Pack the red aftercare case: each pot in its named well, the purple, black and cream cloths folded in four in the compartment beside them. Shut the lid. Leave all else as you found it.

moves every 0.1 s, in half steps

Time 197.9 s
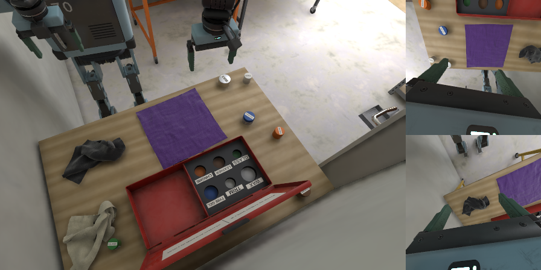C563 R398633385500600500596500527110e336535401 L513626373500600499404500472110e515564450

hold
R500506500e496508486 L501506498
R501516498502500501500e486528455 L501520498502500501500e507514492
R499530496504500501500e482548430 L501536498504500501500e514526490
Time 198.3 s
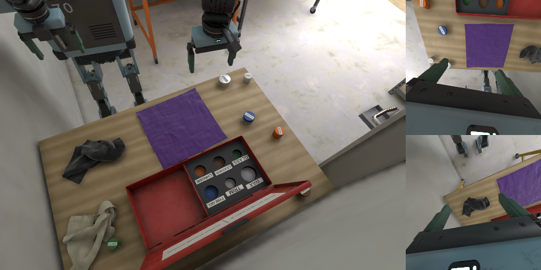C563 R398636385499600501596501527110e335538397 L513630373500600501404500472110e516565449

R499540496e481562423 L501544496504500501500e520536492
R498496495498500499500 L498498493500500500500
hold
hold
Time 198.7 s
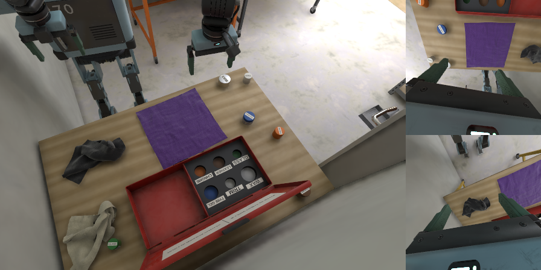C563 R398636385499600501596501527110e334539394 L513630373499600501404500472110e516566448

hold
hold
hold
B501503501
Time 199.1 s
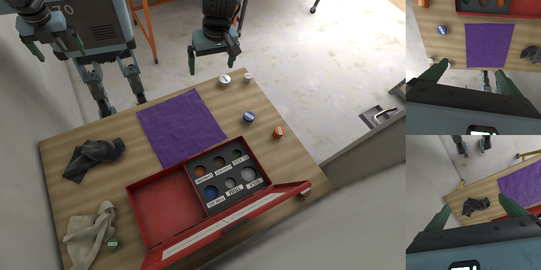C563 R398636384499600501596501527110e334539394 L513630373499600501404500472110e516566449

B503507503
B505512505
B508518507
B510523509
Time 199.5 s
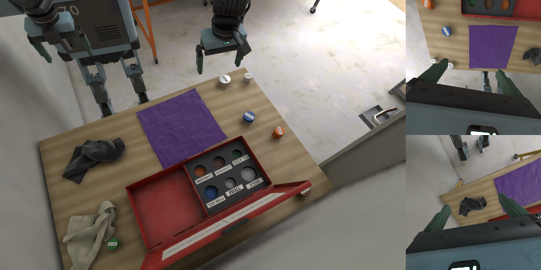C563 R405636384499600501596500529110e340539393 L521630374500600501404500471110e522566450

B511527511
B513530512
B514532513
B514534514
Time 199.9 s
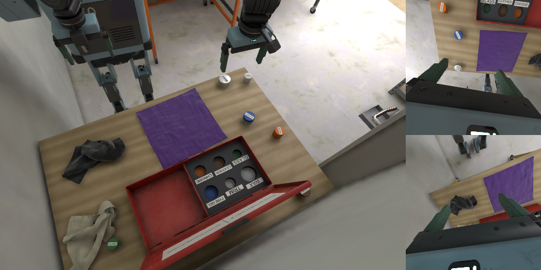C563 R423636383499600501595501533110e357539390 L539630377500600501406500467110e536566453

B515536514
B516536514
B515536515
B515535515
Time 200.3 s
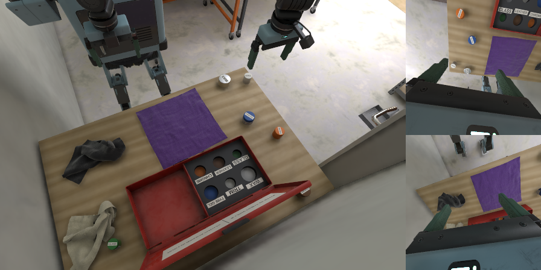C563 R444636382499600501593501537110e377539387 L560630382499600501407500463110e553566458

B514533513
B513531512
B512528511
B510524510
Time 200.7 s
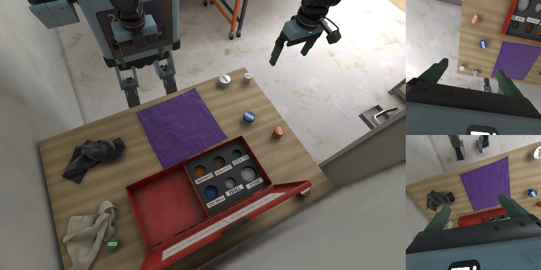C563 R461636383499600501592501540110e395539385 L577630387499600501409500460110e568566462

B508519508
B506515506
B504510504
B502505502
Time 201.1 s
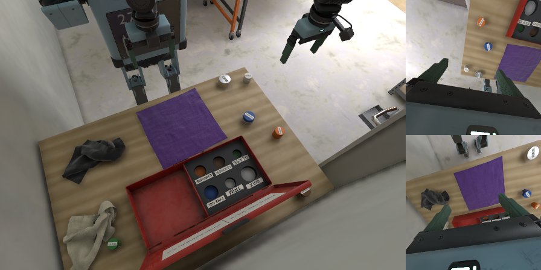C563 R469636384499600501591501542110e404539384 L585630390499600501409499458110e575566465

hold
hold
hold
hold
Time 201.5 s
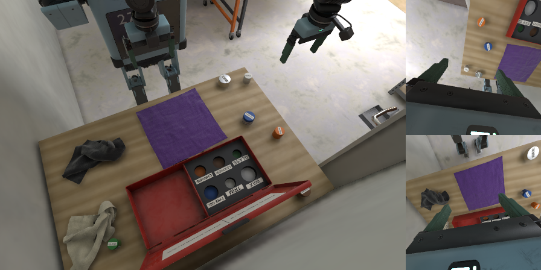C563 R468636384499600501591501542110e404539384 L584630390499600501409500458110e575566465

hold
hold
L504500506
L513504517501498498500
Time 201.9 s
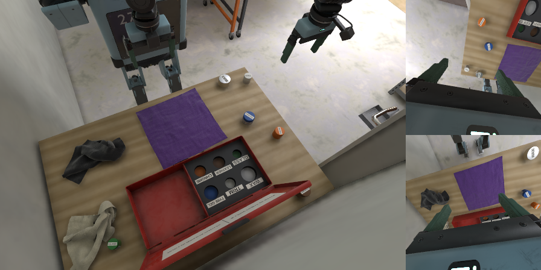C563 R468636384499600501591501542110e404539384 L585630390500600501409500458110e576566466

L527510533502498494500
L536514547503496492500
L544520562505496493500e511506546
L548528574507496492500e510508555
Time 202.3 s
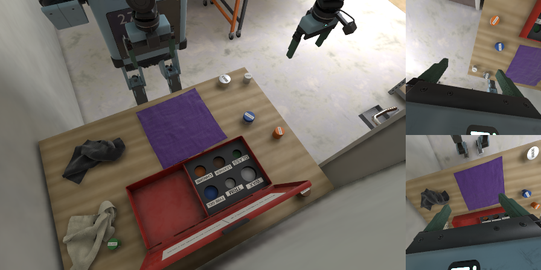C563 R468636384499600501591501542110e404539384 L592633400504600503410505456110e578568474

Re501498504 L546536584507496492500e511516563
L543548594506498494500e513528570
L533560597508500494500e513538577
L522562593506502496500e510544578
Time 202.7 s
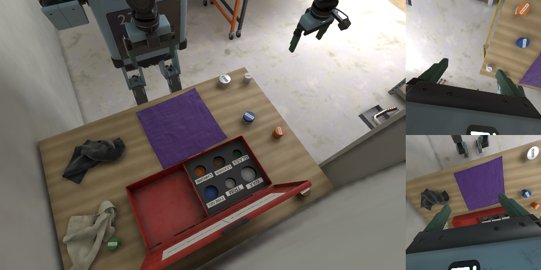C563 R469636384499600501591501542110e404539385 L603645422510599508412513455110e581574489

L507578587506506500500e510556574
L488590576506510502500e508564567
L470594559503514503500e506574560
L454594541500520506500e503578550
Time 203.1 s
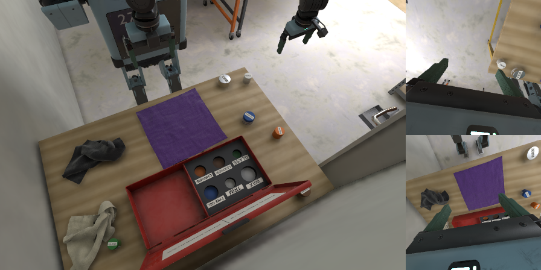C563 R469636384499600501591501542110e404539385 L600665437509599510408512463110e583588504

L434594523497524508500e504586537
Re501504496 L420590503493528508500e505592527
L410578485489530507500e503592516
L399572468488534509500e499594502
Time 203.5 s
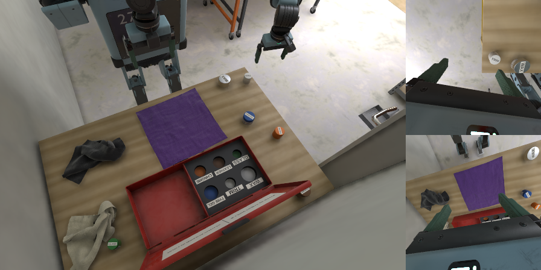C563 R468636384499600501591501542110e405539384 L582684437505600503401505484110e584608510

L396550457485534507500e499582491
L392540451483534507500e498580480
L397526449481534506500e498568476
L402518452481532506500e497560473
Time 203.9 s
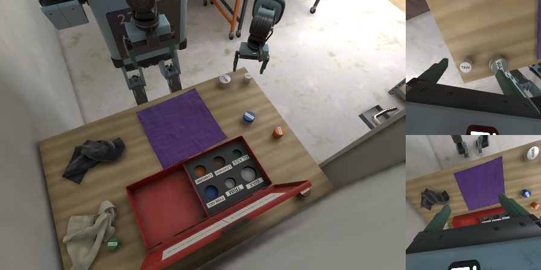C563 R468636384499600501591501542110e404539384 L559692427499599489401500510110e584626506

L411506458482530504500e497550473
L420500463483526505500e497542473
L435496468484520503500e496532475
L449494476489516502500e497524478
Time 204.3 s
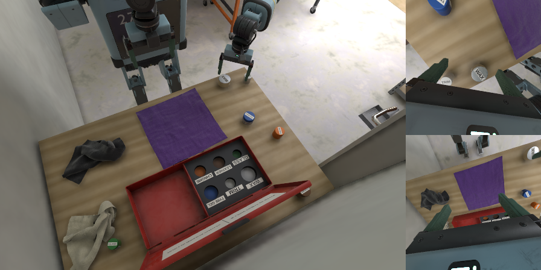C563 R468636384499600501591501542110e404539384 L542692420493597478404500528110e583635500

L465496485493510502500e499514485
L483498494496506501500
L494500498
hold
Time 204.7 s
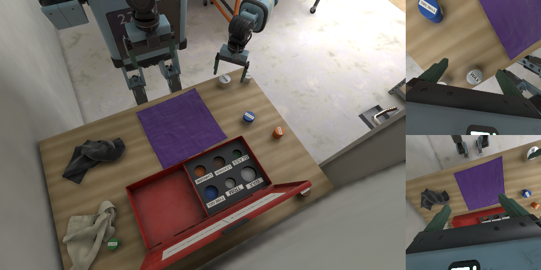C563 R468636384499600501591501542110e404539384 L539691418492597475405500532110e582637498

hold
L502508507500500500494
L500520517500500500481
L498534529
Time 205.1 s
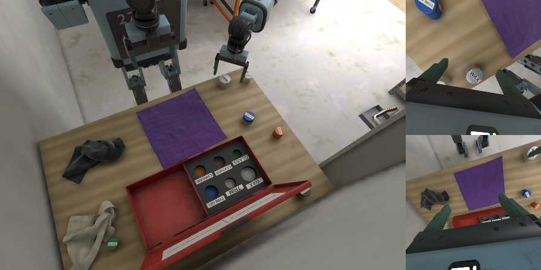C563 R468636384499600501591501542110e404539384 L539694421492597475405500532110e582637500

L498544535500500500469
L497546537
L499544534500500500479
L498538523
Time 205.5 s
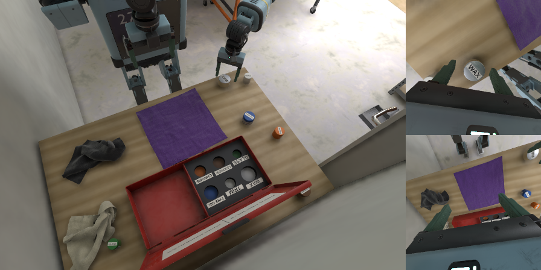C563 R468636384499600501591501542110e404539384 L538704428492597475405500532078e582634505

L497532514
L497528509
L498528506
L498528506
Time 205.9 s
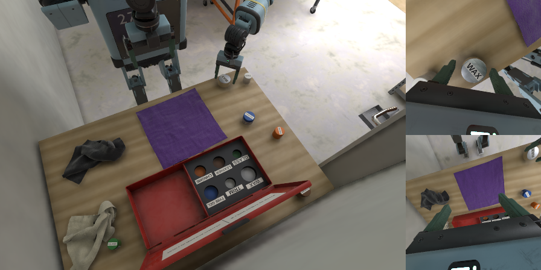C563 R468636384499600501591501542110e404539384 L538711430492597476405500532078e581635507

L499524504
L497514501
hold
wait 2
L502500501500500500460
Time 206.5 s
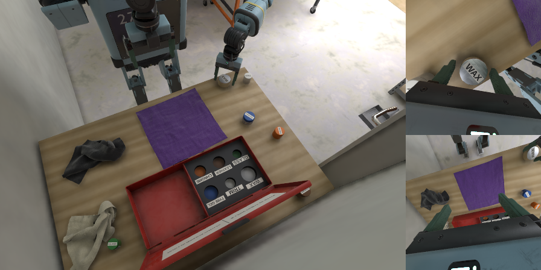C563 R468636384499600501591501542110e404539384 L538713430492597475405500532078e580637507

L502500501500500500460
L500500500500500500460
L500500500500500500460
L500500500500500500490
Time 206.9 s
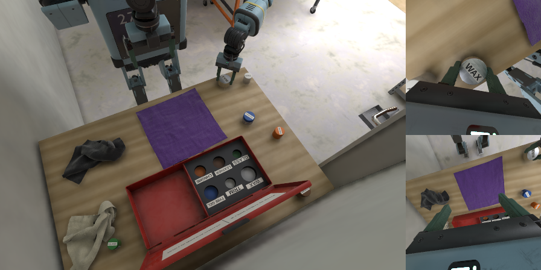C563 R468636384499600501591501542110e404539384 L538713430492597475405500532057e580637507

L500500500500500500490
L500500500500500500490
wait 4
R499500491 L501488496
R497500478e486514474 L503474492
R494500464e482524462 L507460486
